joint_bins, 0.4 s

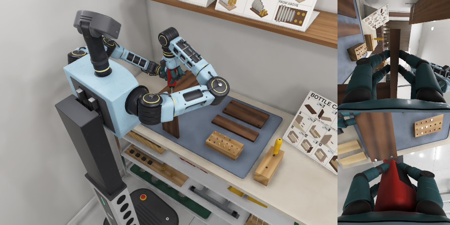R joints 80 27 -62 117 93 -115 -174, 356 -60 430, -1 0 -100, -12 -99 0, 16, tips 19 -15 128, 19 16 129, -19 19 130, -19 -17 129. L joints 72 34 -118 67 -145 -61 39, 527 38 282, 14 -99 7, 0 7 100, 9, tips 19 13 130, 19 -12 130, -19 -12 130, -19 12 130. Torso joints 925. Base. Camera -395 -849 1291, 47 53 -71, 69 -72 -8

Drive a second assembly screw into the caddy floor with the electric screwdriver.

128 128 128 128 128 128 128 0 128 128 128 128 128 128 128 128 128 128 128 128 128 122 127 120 126 123 133 0 128 128 128 128 128 128 128 128 128 128 128 128 128 128 128 128
